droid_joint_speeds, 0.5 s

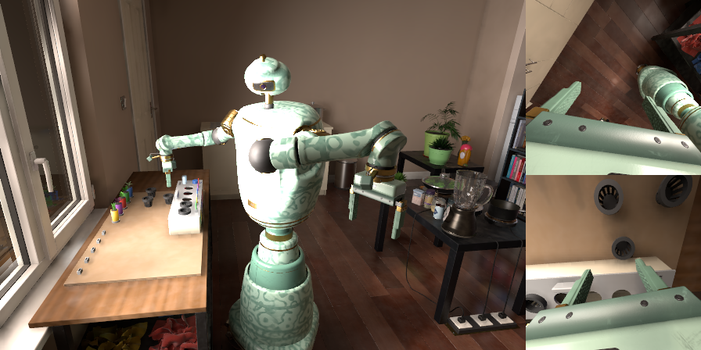R joints -38 58 44 98 102 -106 41, 249 -614 147, 0 0 -100, -36 -93 0, 76. L joints 103 13 73 113 33 127 7, 212 580 393, 0 0 -100, 0 -100 0, 110. Torso joints 323. Base. Camera 878 970 772, -59 -73 -33, -78 62 1

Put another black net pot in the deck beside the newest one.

[0.24, -0.02, -0.31, -0.37, -0.21, 0.29, -0.06, 0.31, 0.00, 0.00, 0.00, 0.00, 0.00, 0.00, 0.00, 0.00, -0.001, 0.000, 0.000, 0.000]
